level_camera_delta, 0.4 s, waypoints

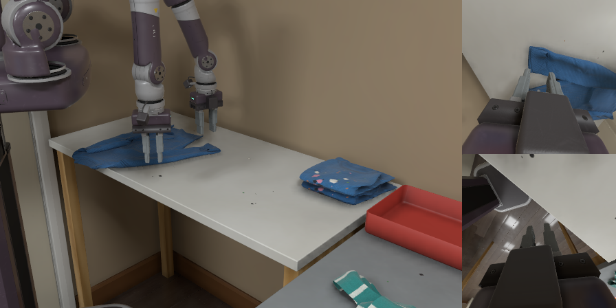R -201 507 1202, -1 100 -1, 99 1 11, 22. L -80 548 1532, -1 100 0, -84 -1 -55, 36. Base. Camera 624, 0 38 92, 100 0 0

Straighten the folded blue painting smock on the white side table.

R500500500 L521514504500497499500 B500500500
